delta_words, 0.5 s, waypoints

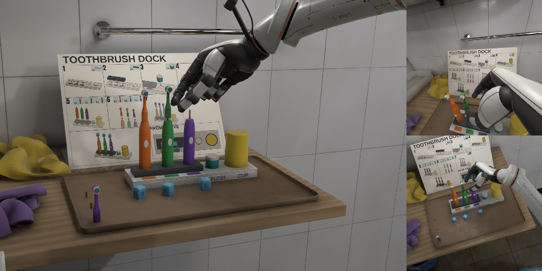R -44 202 1051, -63 75 -20, -30 0 96, 23, tips 21 36 176, 22 97 178, 9 62 105, -14 57 94, -30 55 85. Camera 1190, 1 26 97, 100 -3 0

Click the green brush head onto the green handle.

R left 22 up 1 near 7 tipaway 0 close 1t500500500i500500500m499501500r500500500l500500500
